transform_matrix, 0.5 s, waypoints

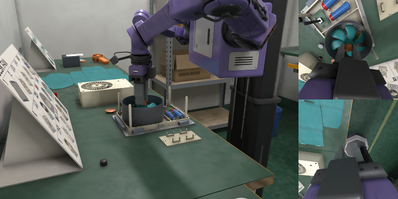R 312 -385 918, 0 0 -100, -85 -53 0, 31. L 393 152 884, 0 -1 -100, 48 88 -1, 25. Base. Camera 508 963 1163, -16 -93 -32, -98 17 -1
right matrix: 0.527 -0.850 0.002 0.312 -0.850 -0.527 0.001 -0.385 0.000 -0.003 -1.000 0.918; gripper: 0.031
left matrix: -0.877 0.481 0.000 0.393 0.481 0.877 -0.007 0.152 -0.004 -0.007 -1.000 0.884; gripper: 0.025
base: 0.000 0.000 0.000

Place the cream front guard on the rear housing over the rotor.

right matrix: 0.522 -0.853 0.002 0.312 -0.853 -0.522 0.000 -0.385 0.001 -0.002 -1.000 0.918
left matrix: -0.879 0.478 -0.003 0.393 0.478 0.879 -0.001 0.153 0.002 -0.003 -1.000 0.888; gripper: 0.040
